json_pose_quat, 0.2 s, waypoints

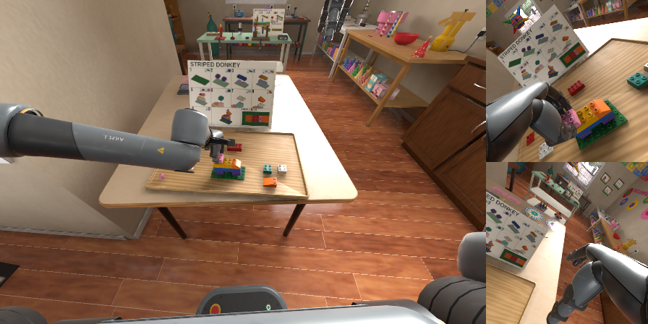R 644 -242 1152, 0 0 -100, 95 -30 0, 96, tips 17 -13 122, 29 106 123, 6 107 125, -18 107 121. L 537 65 824, 2 -2 -100, -99 13 -2, 26, tips 17 -25 123, 25 -68 124, 6 -68 124, -13 -42 57. Base. Camera 129 -4 1224, 68 -3 -73, -5 -100 0
{"right": {"position": [0.644, -0.242, 1.152], "rotation": [0.000, -0.808, -0.590, 0.000], "gripper": 0.096, "thumb": [0.017, -0.013, 0.122], "index": [0.029, 0.106, 0.123], "middle": [0.006, 0.107, 0.125], "ring": [-0.018, 0.107, 0.121]}, "left": {"position": [0.537, 0.065, 0.824], "rotation": [0.001, -0.659, 0.752, -0.011], "gripper": 0.026, "thumb": [0.017, -0.025, 0.123], "index": [0.025, -0.068, 0.124], "middle": [0.006, -0.068, 0.124], "ring": [-0.013, -0.042, 0.057]}, "base": [0.000, 0.000, 0.000]}

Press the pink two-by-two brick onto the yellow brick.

{"right": {"position": [0.644, -0.242, 1.151], "rotation": [0.000, -0.807, -0.591, 0.000]}, "left": {"position": [0.537, 0.065, 0.818], "rotation": [0.000, -0.659, 0.752, -0.011], "gripper": 0.012, "thumb": [0.021, -0.053, 0.114], "index": [0.024, -0.053, 0.120], "middle": [0.006, -0.056, 0.119], "ring": [-0.013, -0.043, 0.056]}, "base": [0.001, 0.000, 0.000]}
